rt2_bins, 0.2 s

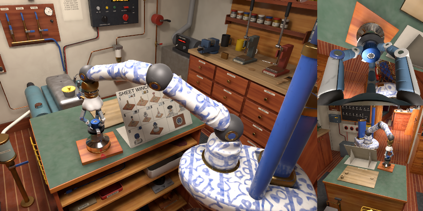R 648 -46 168, 1 0 -100, -81 -59 0, 38, tips 0 -26 146, 28 10 146, -19 17 146. Base. Camera 212 720 793, 15 -84 -53, -98 -19 3

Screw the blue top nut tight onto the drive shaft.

0 128 129 128 128 128 115 213 128 128 128 127 130 128 127 126 129 128 128 128
